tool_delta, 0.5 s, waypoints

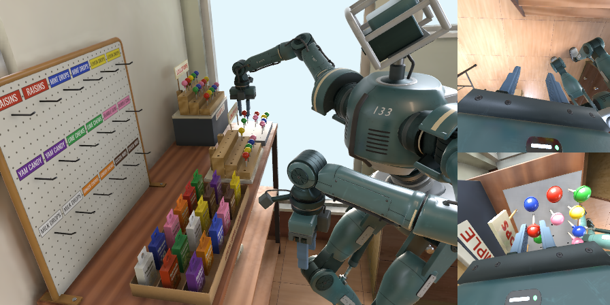R 21 591 1606, 1 100 0, 97 -1 -23, 24. L 121 562 625, 0 100 0, 42 0 91, 53. Base. Camera 686, -4 44 90, 100 9 0

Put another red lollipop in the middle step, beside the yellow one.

R458506401500500500496 B500500500
